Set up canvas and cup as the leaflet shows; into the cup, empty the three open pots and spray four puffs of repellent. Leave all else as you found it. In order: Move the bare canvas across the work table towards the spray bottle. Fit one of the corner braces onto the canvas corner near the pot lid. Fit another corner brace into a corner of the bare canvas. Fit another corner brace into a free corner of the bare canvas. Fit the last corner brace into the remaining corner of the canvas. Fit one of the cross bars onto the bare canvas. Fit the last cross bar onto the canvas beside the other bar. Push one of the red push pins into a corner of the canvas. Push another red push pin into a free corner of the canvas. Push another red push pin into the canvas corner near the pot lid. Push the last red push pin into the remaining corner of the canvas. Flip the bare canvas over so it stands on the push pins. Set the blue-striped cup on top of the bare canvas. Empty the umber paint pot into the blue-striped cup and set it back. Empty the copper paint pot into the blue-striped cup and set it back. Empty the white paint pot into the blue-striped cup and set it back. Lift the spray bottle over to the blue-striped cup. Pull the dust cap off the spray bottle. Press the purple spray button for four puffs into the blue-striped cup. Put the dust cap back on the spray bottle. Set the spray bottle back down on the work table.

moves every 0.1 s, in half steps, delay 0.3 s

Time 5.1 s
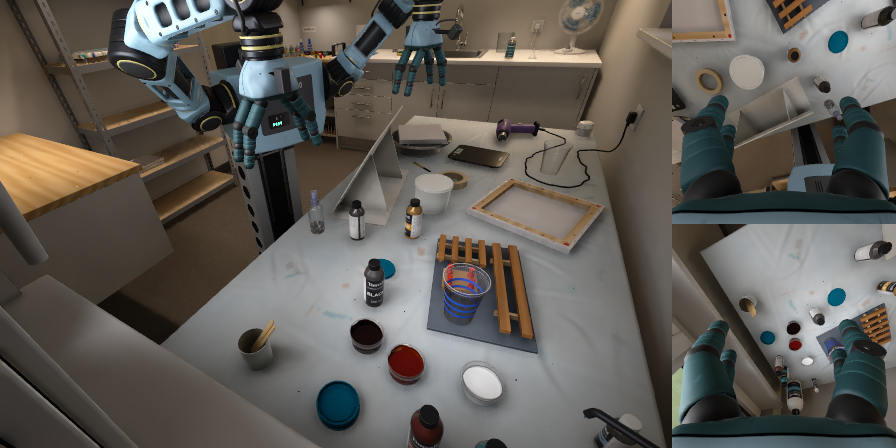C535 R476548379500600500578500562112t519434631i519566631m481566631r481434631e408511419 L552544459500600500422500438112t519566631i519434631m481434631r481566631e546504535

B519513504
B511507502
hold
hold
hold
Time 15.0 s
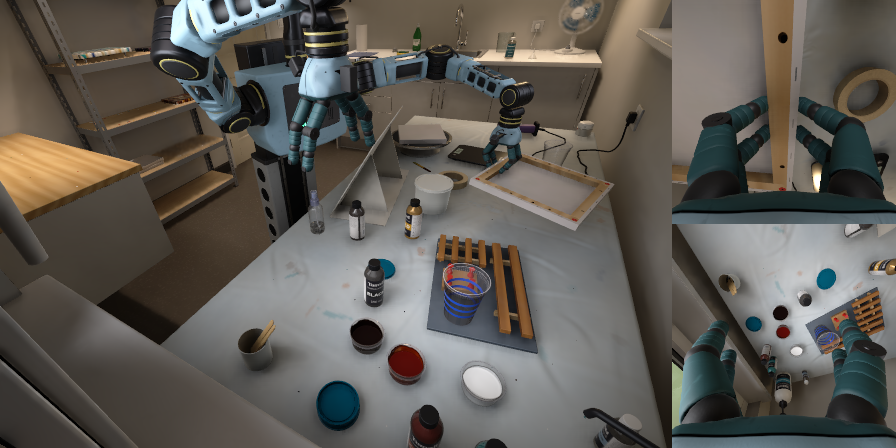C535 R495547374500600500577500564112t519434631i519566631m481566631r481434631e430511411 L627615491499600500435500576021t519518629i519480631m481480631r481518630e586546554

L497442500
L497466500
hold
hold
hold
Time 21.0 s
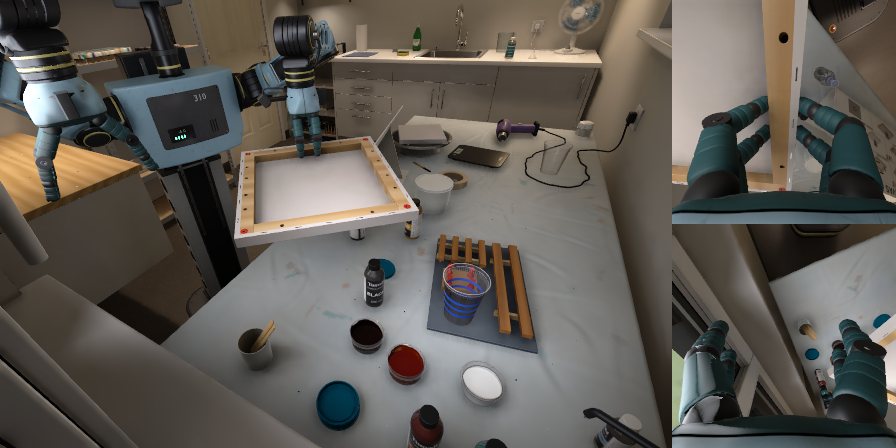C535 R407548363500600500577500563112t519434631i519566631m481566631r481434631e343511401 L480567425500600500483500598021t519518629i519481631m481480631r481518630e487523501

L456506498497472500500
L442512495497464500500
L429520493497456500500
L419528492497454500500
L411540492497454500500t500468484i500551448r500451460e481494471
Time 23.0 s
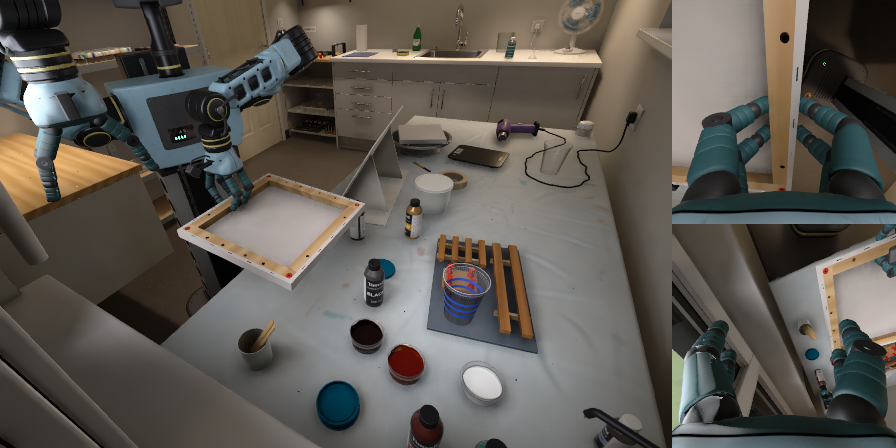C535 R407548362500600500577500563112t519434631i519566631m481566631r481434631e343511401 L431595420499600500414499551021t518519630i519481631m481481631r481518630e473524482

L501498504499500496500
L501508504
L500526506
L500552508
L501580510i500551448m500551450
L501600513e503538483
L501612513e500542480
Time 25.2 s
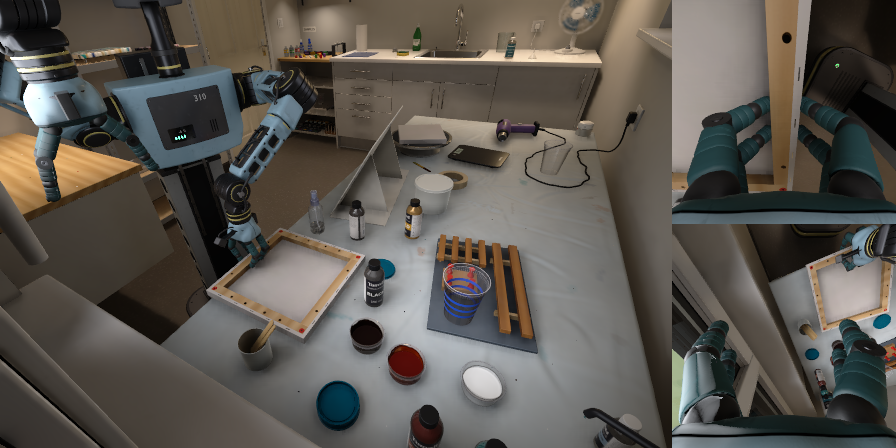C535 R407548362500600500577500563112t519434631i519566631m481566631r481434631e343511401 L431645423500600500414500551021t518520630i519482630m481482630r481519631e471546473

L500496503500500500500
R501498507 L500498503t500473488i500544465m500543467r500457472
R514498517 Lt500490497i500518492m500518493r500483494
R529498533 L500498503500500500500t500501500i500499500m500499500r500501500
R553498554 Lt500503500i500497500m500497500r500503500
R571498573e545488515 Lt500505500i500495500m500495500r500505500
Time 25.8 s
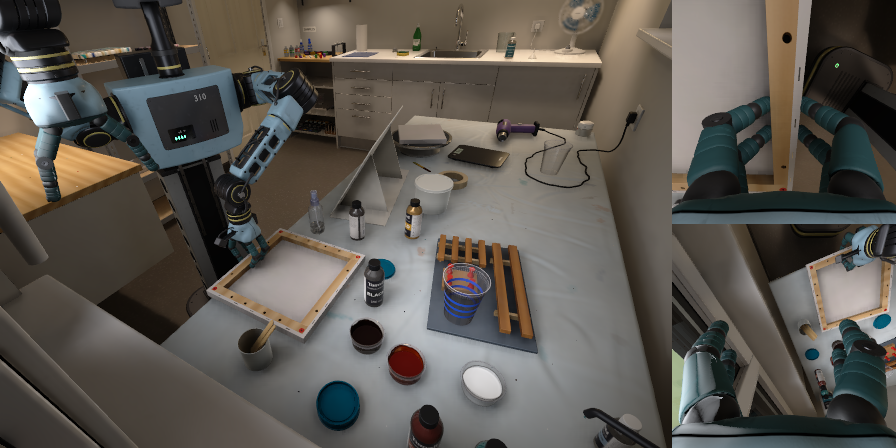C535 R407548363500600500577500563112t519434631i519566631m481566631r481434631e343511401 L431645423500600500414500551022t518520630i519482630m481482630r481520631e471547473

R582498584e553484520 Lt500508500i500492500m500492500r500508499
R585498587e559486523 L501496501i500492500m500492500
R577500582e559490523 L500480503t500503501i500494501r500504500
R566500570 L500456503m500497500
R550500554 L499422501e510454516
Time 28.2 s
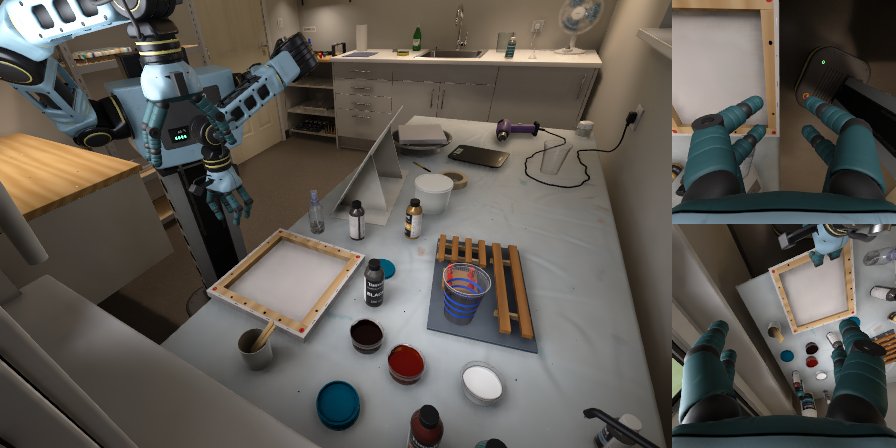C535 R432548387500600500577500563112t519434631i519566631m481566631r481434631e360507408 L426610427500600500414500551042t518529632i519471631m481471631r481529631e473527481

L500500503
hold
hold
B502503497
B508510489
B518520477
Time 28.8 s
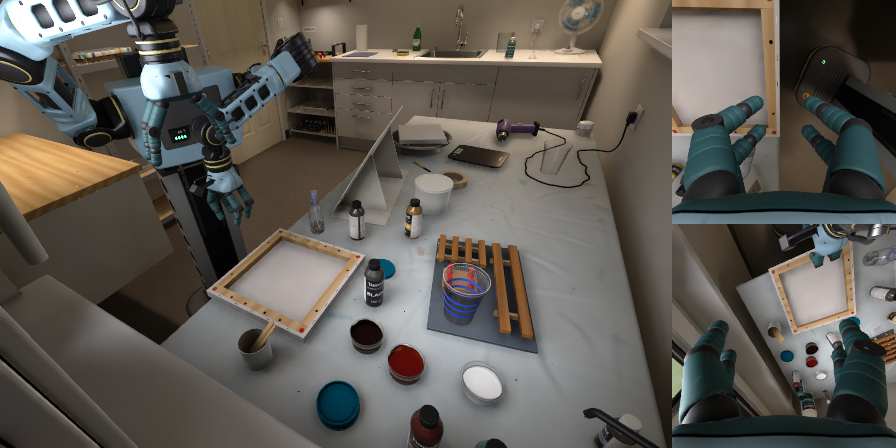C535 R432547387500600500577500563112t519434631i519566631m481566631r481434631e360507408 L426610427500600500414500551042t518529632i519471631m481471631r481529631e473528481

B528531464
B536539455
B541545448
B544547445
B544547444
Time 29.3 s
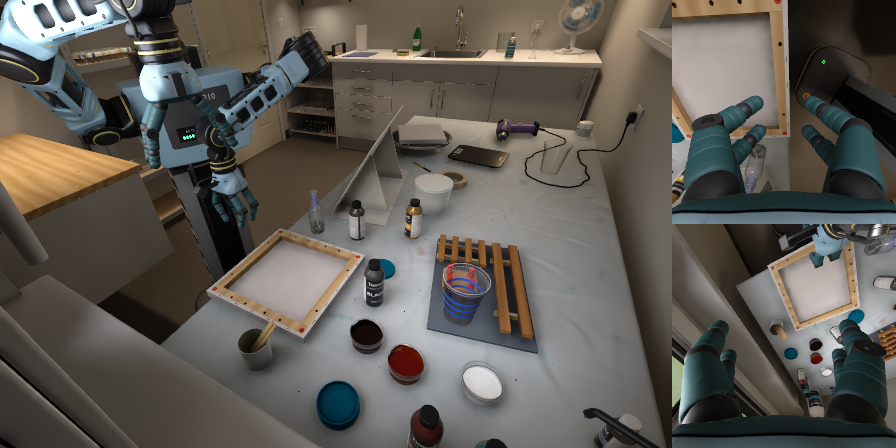C535 R435547383500600500582500557112t519434631i519566631m481566631r481434631e364507408 L432610423500600500418500557042t518529632i519471631m481471631r481529631e481528475

B541544448
B536539454
B529532463
B520522474
B510511487
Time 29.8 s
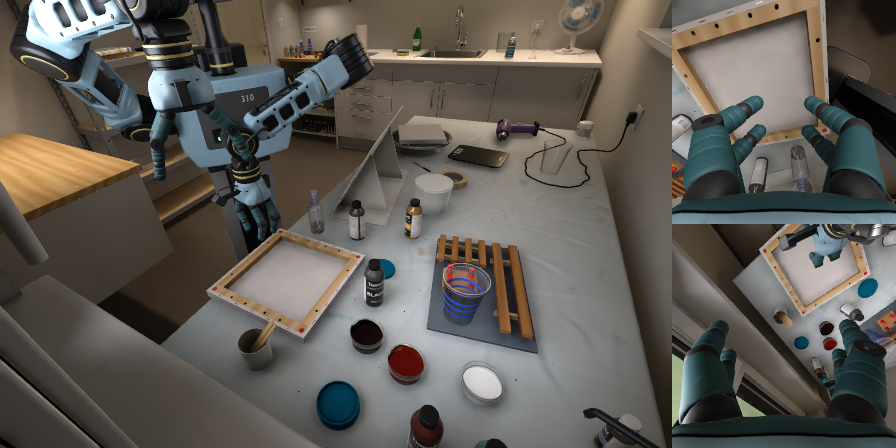C535 R443548370500600500591500541112t519434631i519566631m481566631r481434631e377507409 L448610410500600500430500572042t518529632i519471631m481471631r481529631e505528452

hold
hold
hold
hold
hold
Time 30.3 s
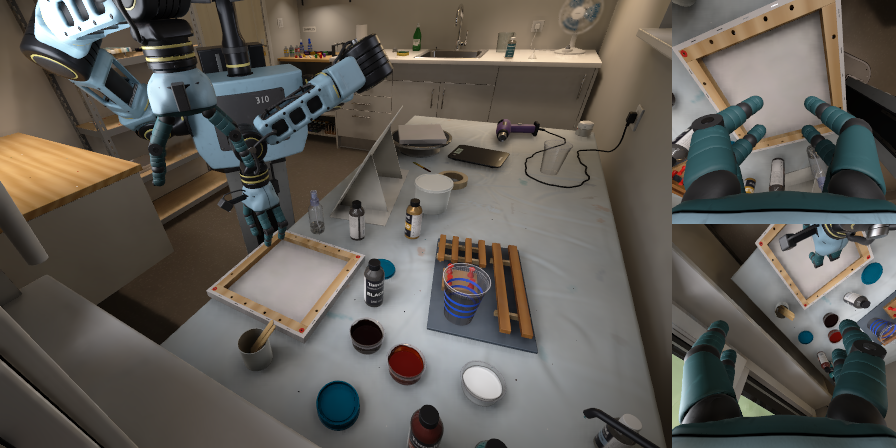C535 R444547366500600500594500535112t519434631i519566631m481566631r481434631e382507408 L451610405500600500435500576042t518529632i519471631m481471631r481529631e513527441

hold
hold
hold
L520494500t500494500i500505500m500506500r500495500
L547490496
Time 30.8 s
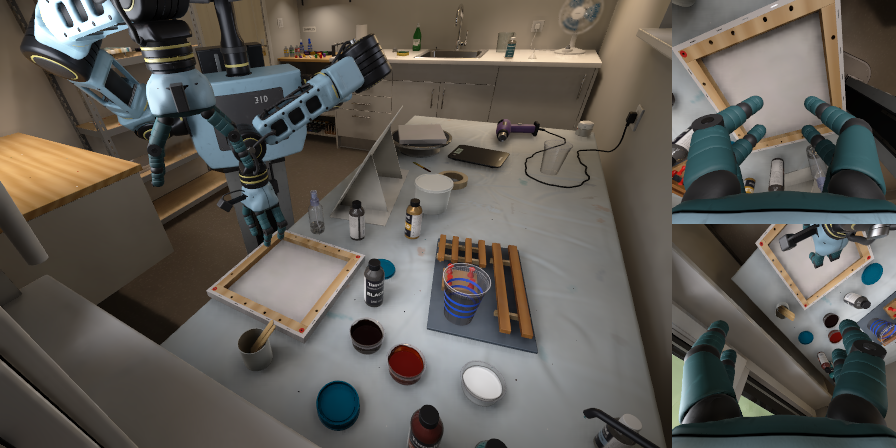C535 R445548365500600500594500535112t519434631i519566631m481566631r481434631e383507408 L452610405500600500435500576042t518529632i519471631m481471631r481529631e513528441

L584482491500498500500t500494500i500505500m500506500r500495500
L609478489t500495500i500505500m500506500r500495500
L626474489i500505500r500495500e580494553
L632476489500496500500t500492497i500511497m500511496r500489497e579496558
L633484496500494500500t500499500i500502500m500501500r500498500e574500562
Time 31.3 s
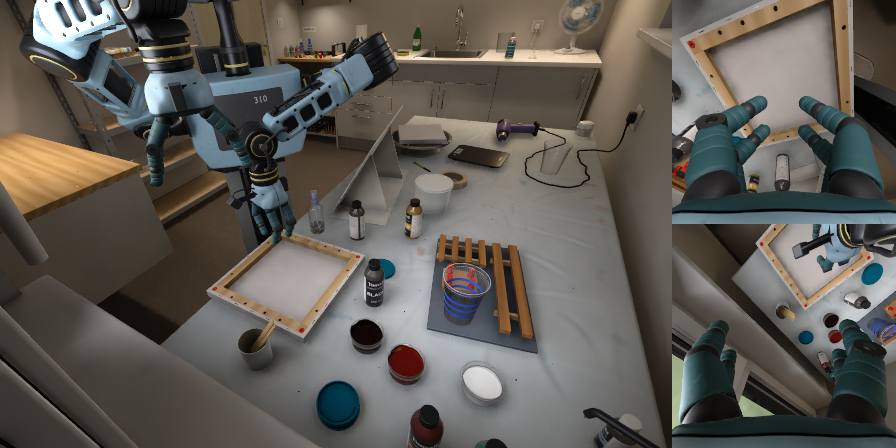C535 R445547365500600500594500535112t519434631i519566631m481566631r481434631e383507408 L460608404500600500435500576031t518523632i519475631m481477631r481525631e518527443

L634492503501490499500t500501500
L633504513500486497500
L633514521500482497500
L631520526500478497500m500499500e560518570
L630524530501478499500e556522571
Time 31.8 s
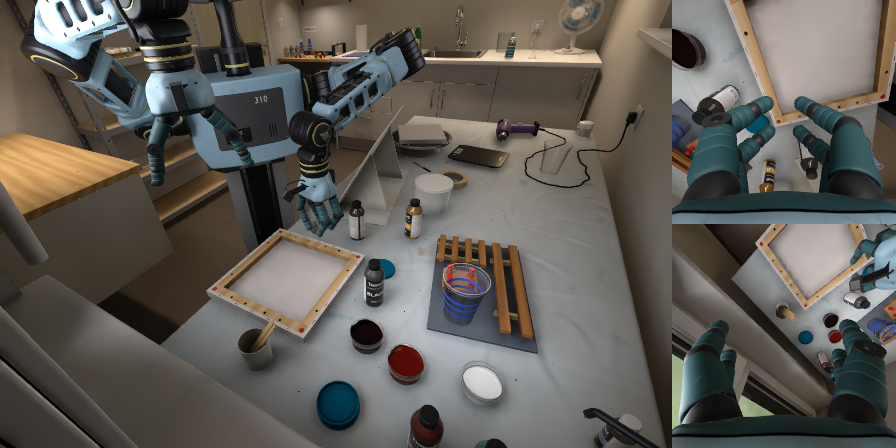C535 R445547366500600500594500535112t519434631i519566631m481566631r481434631e382507408 L487605402499600500432499573022t518519631i519481631m481481631r481519631e535527455

L628524531501478499500e553534571
L628526531501478499500e550544571
L630526530500478497500e543544570
L630526530500478497500e536546568
L630528533500478497500e530548565
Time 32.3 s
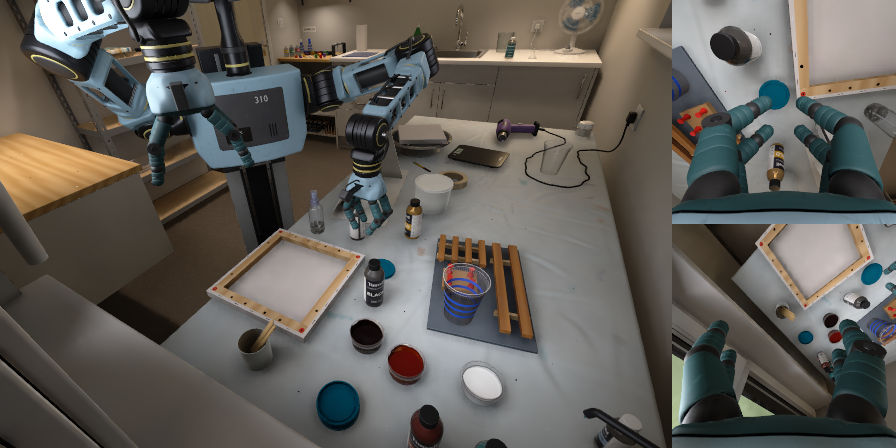C535 R445547366500600500594500535112t519434631i519566631m481566631r481434631e382507408 L514609407499600500422499562024t518520631i519480631m481480631r481520631e548532470

L628530534499478499500e523542558
L625536540500476497500
L620540542501476499500
L606540542501476499500e511538543
L590536538500480497500e508534537
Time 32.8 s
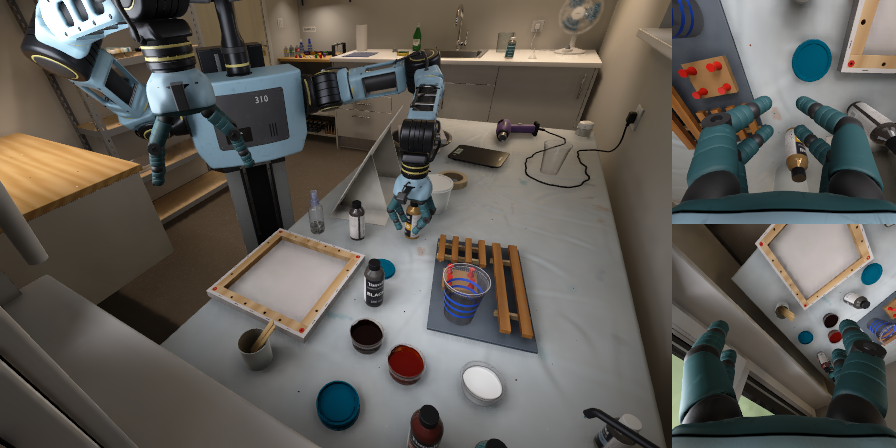C535 R445547366500600500594500535112t519434631i519566631m481566631r481434631e382507408 L541615413499600500413500549024t518520631i519480631m481480631r481520631e556541485

L569530531500484497500e504520527
L549520522499490499500
L528510514
hold
hold
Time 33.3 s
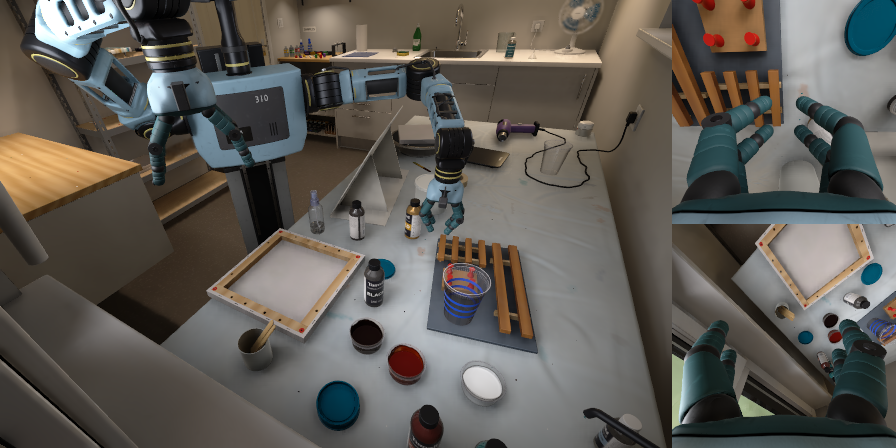C535 R445547366500600500594500535112t519434631i519566631m481566631r481434631e382507408 L561623420500600500407500536024t518520631i519480631m481480631r481520631e559548494

L499498501501498499500
hold
hold
hold
hold
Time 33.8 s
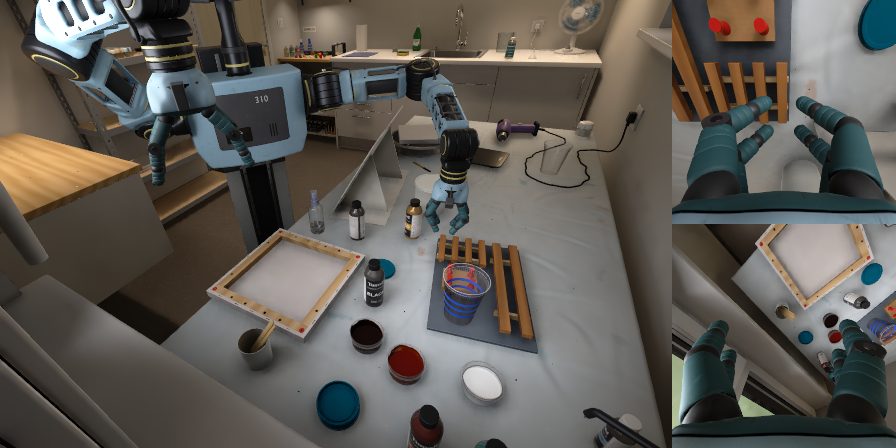C535 R445547366500600500594500535112t519434631i519566631m481566631r481434631e383507408 L564624421500600500406500534024t518520631i519480631m481480631r481520631e559548496

hold
L494498500
hold
L494498500
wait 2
L497514503
L497532503
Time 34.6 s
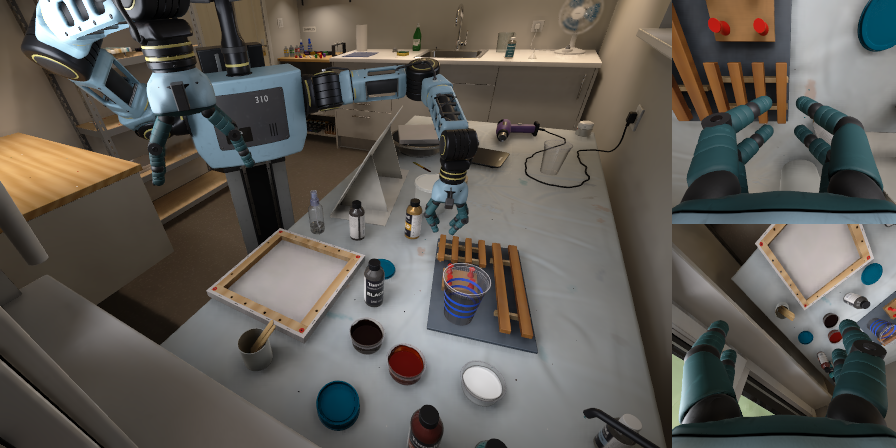C535 R445547366500600500594500535112t519434631i519566631m481566631r481434631e383507408 L564624421500600500406500534024t518520631i519480631m481480631r481520631e559548495

L499558504
L499574504
L499568504
L497550503
L497530503
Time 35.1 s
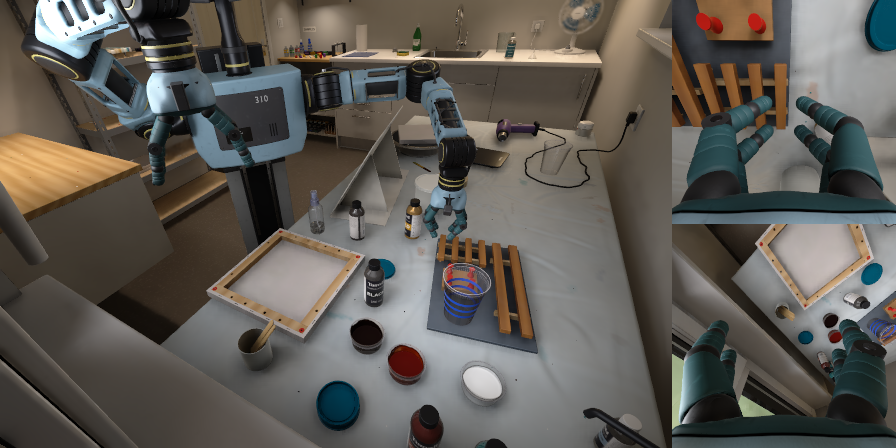C535 R445547366500600500594500535112t519434631i519566631m481566631r481434631e383507408 L564630421500600500406500534024t518520631i519480631m481480631r481520631e559549494

L497520503
L499514501
L499510501
Le501508499
L499502501
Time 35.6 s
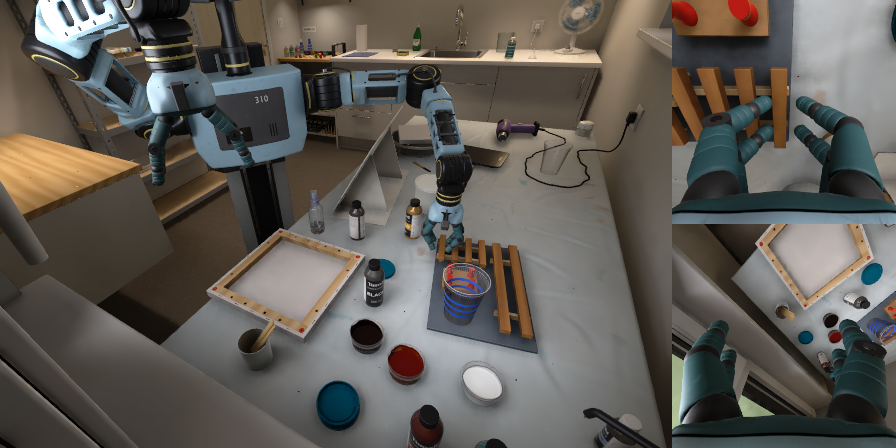C535 R445547366500600500594500535112t519434631i519566631m481566631r481434631e382507408 L564639422500600500406500534024t518520631i519480631m481480631r481520631e559552492

hold
hold
hold
Lt500495500i500505500m500505500r500495500
hold
Lt500495500r500495500
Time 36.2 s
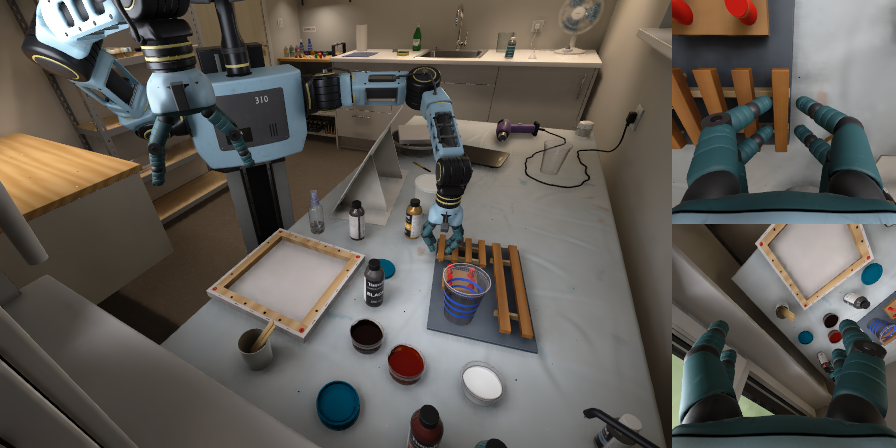C535 R445547366500600500594500535112t519434631i519566631m481566631r481434631e383508408 L564641422500600500406500534024t518520631i519480631m481480631r481520631e559553491

Lt500495500i500505500m500505500r500495500
Lt500495500i500506500m500505500r500495500
Lt500495500m500501500r500499500
L496500501500500500500t500499499i500503499m500502499r500498499
Lt500485492i500526487m500525487r500475487
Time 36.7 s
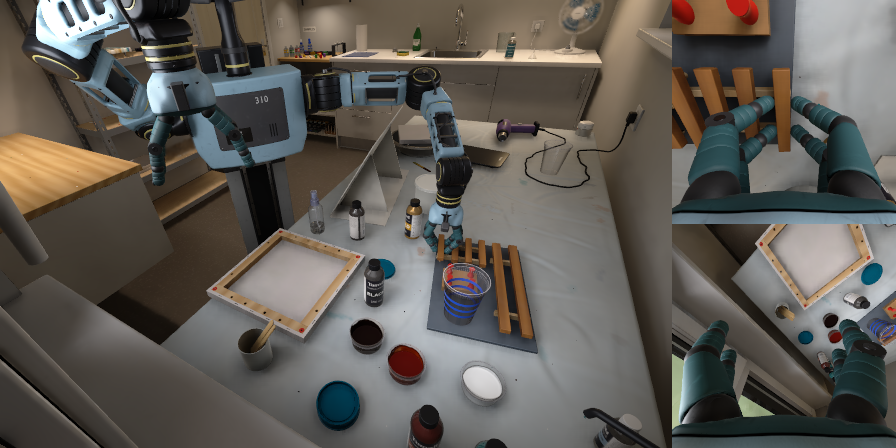C535 R445547366500600500594500535112t519434631i519566631m481566631r481434631e383508408 L564640422500600500406500534015t518514631i519482632m481485631r481515631e559553492

Lt500472481i500544468m500543468r500458468
Lt500464472i500551452m500550451r500451452
Lt500466474m500549452r500452453
Lt500467475r500453455
hold
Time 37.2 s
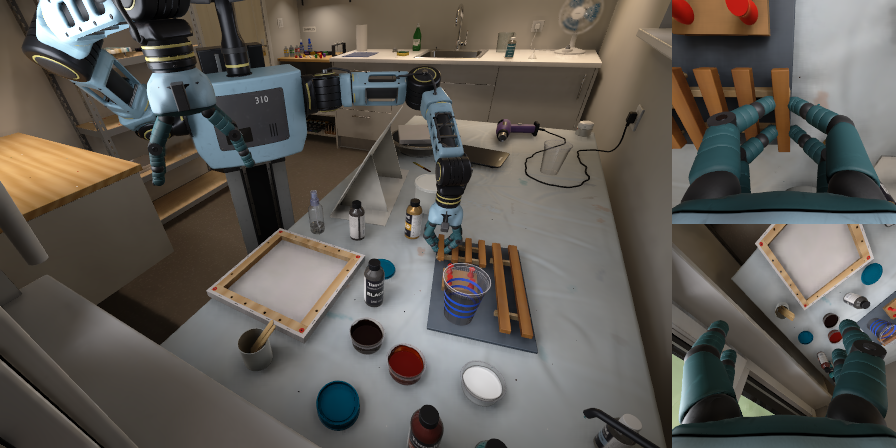C535 R445547366500600500594500535112t519434631i519566631m481566631r481434631e383508408 L564641422500600500406500533009t518510630i519485631m481487631r481512630e559553492

hold
L497478500
L496456501
L487426498500498500500
L473408495500496500500
L446408488500488500500
L420422483500482500500
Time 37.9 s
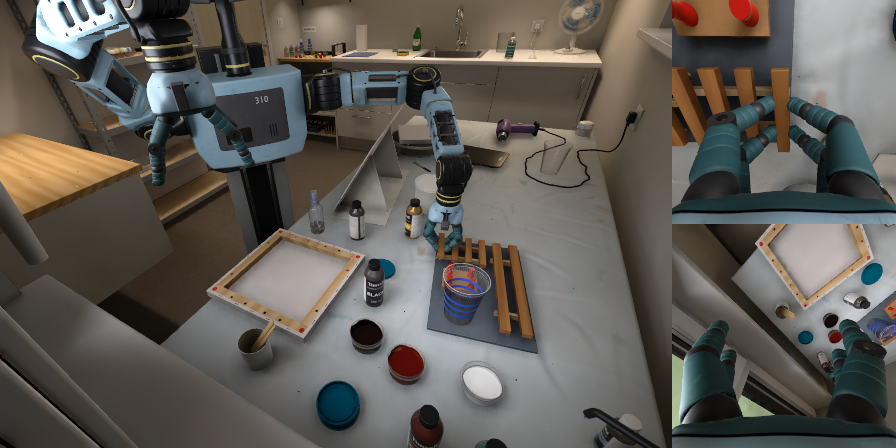C535 R445547366500600500594500535112t519434631i519566631m481566631r481434631e383508408 L564638422500600500406500533008t518509629i519485631m481487631r481511630e559553493

L397440480500478500500
L387452482501476501500e496480470
L383458486501474501500e495476466
L380462491501472501500
L377466497500470500500
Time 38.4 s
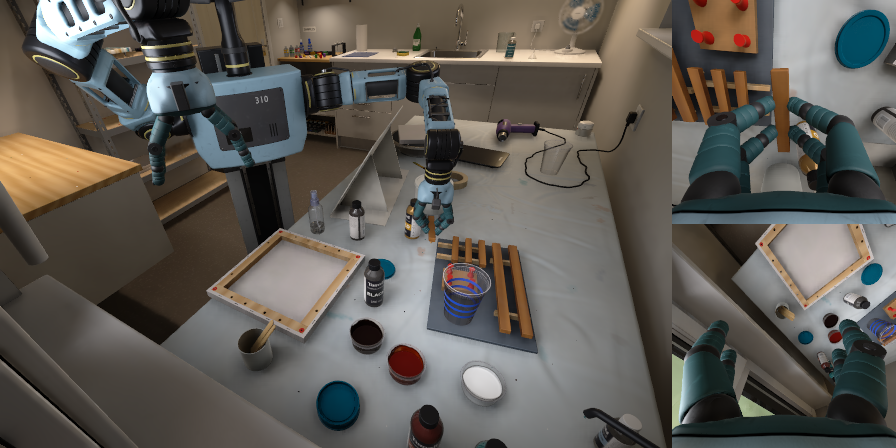C535 R445547366500600500594500535112t519434631i519566631m481566631r481434631e383508408 L552622419500600499403500525008t518509629i519485631m481487631r481511630e559549494

L377470500500470500500
L376480501500470500500
L377494503500470503500t500468477m500549451e481482438
L380518503500470503500
L385536503500470503500
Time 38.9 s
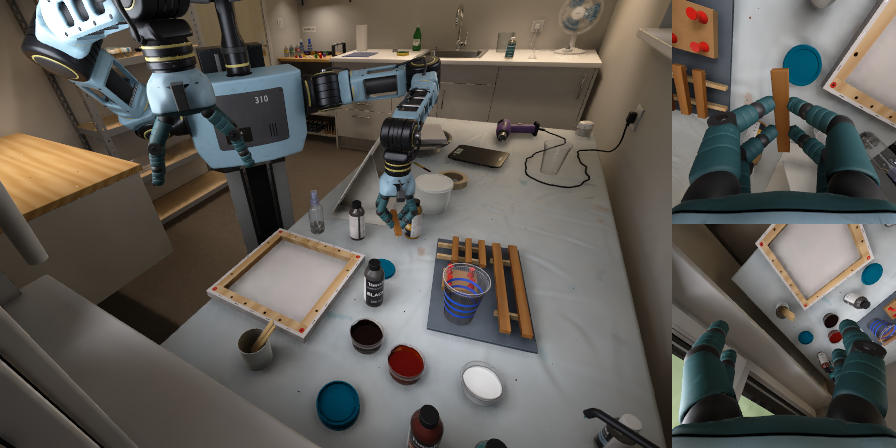C535 R445547366500600500594500535112t519434631i519566631m481566631r481434631e383507408 L528614418501600500400501506008t518509629i519485631m481487631r481511630e557545487

L398546504500474500500
L412546505500478500500
L432538505499484501500
L452528505500488503500
L473516504
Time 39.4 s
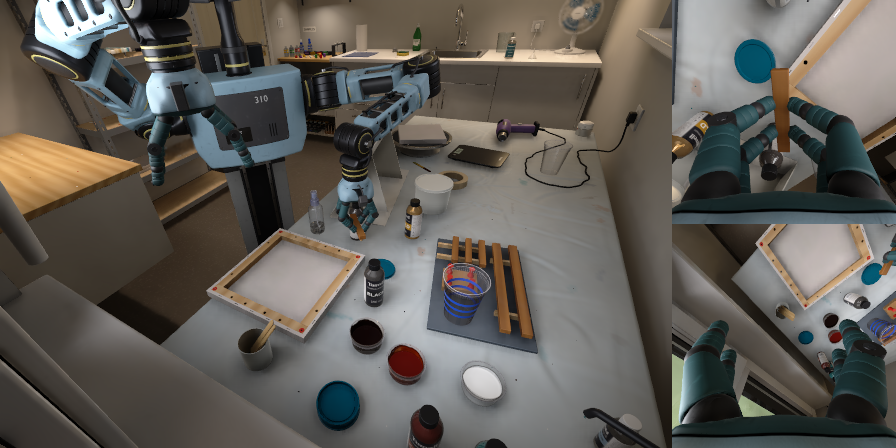C535 R445547366500600500594500535112t519434631i519566631m481566631r481434631e383507408 L502618418501600500401501483008t518510629i519485631m481487631r481511630e552544470

L489506503499496501500
L496500501
hold
hold
L499500501
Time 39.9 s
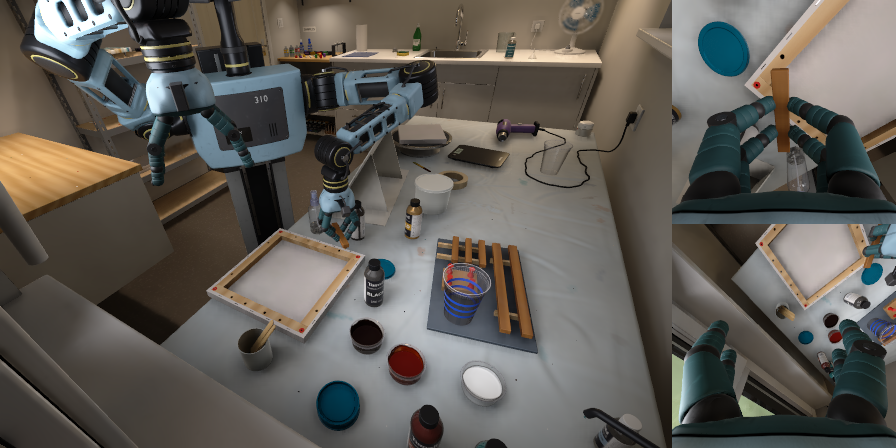C535 R445547366500600500594500535112t519434631i519566631m481566631r481434631e383507408 L494623419500600500403500476008t518510629i519485631m481487631r481511630e550545466

L500512497503502500500
L503534492504504499500
L504554484504506499500e485520473
R499500501e504502499 L506568480504506499500e482524467
L504562482504506499500
L502546490i500550452m500549450
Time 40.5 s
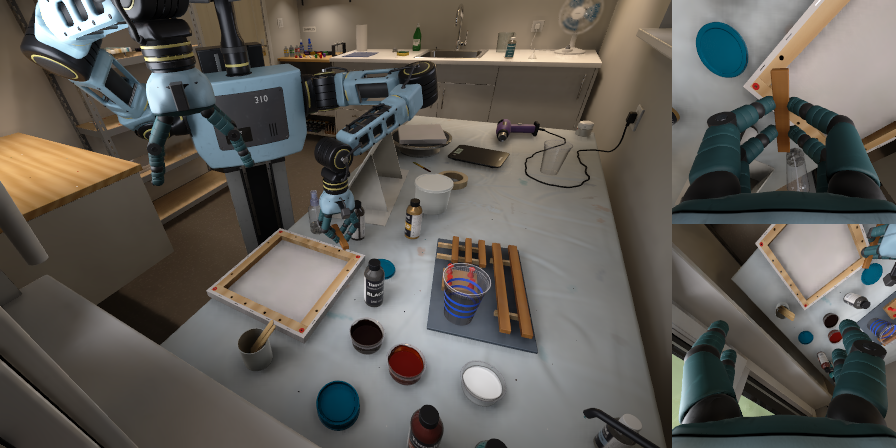C535 R445547366500600500594500535112t519434631i519566631m481566631r481434631e383507408 L495626418500600501403501477008t518510629i519485631m481487631r481511630e549547464

L501532499
L499522501
L499520501
L499518501
L500516503
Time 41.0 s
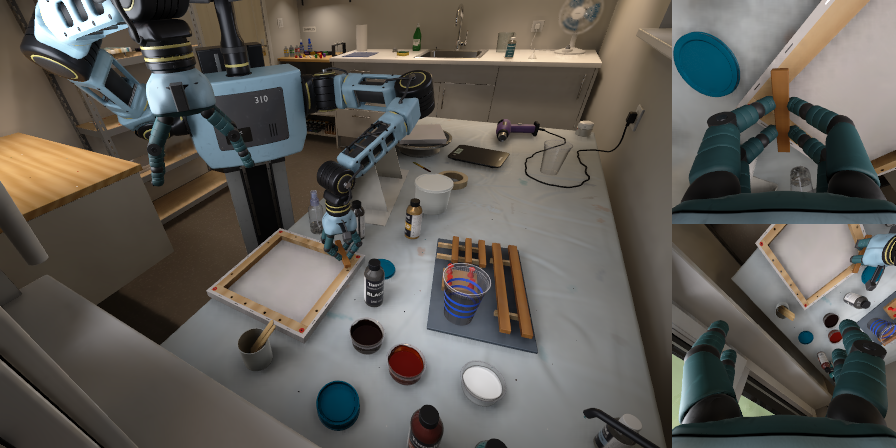C535 R445548366500600500594500535112t519434631i519566631m481566631r481434631e383507408 L495637415501600504402502480008t518510629i519485631m481487631r481511630e546550460

hold
hold
Lt500467475i500549454m500549453
hold
hold
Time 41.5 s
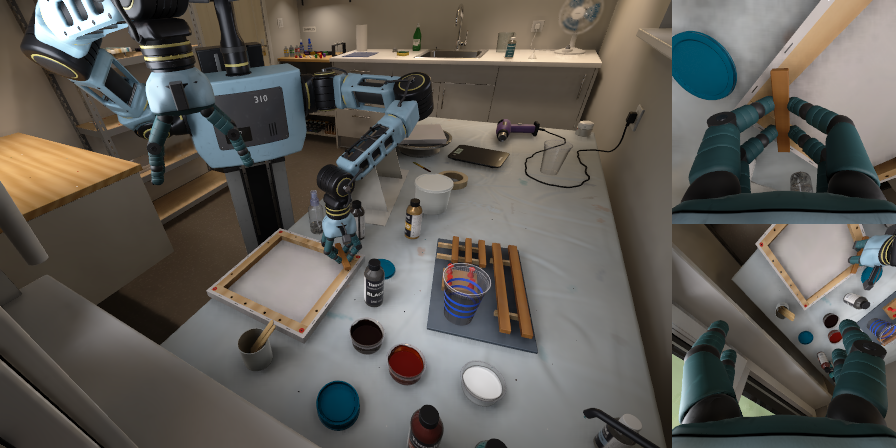C535 R445547366500600500594500535112t519434631i519566631m481566631r481434631e383507408 L495639415501600503402502480008t518509629i519485631m481487631r481511630e546552460

hold
L501510501
L500508503
L500506503
L500504503
L503502503
L501500501
hold
